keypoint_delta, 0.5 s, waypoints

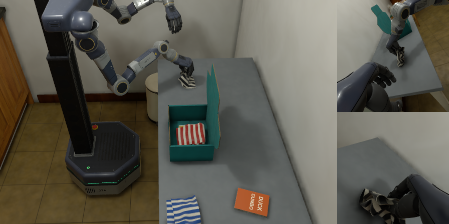R 100 1178 1555, 16 99 1, 98 -16 8, 0, tips 14 37 126, 23 52 126, 4 53 127, -12 47 122, -27 49 109. L 16 1072 1846, 6 98 -17, -36 18 92, 41, tips 14 -18 124, 21 -75 125, 4 -75 125, -13 -76 122, -28 -78 109. Base. Camera 2044, 0 69 72, 100 0 0

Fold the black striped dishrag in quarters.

R440537497540494504530491503t504523491i498488495m500492496r500500500l500500500 Lt500500500i500501500m500500500r500501500l500500500 B500500500
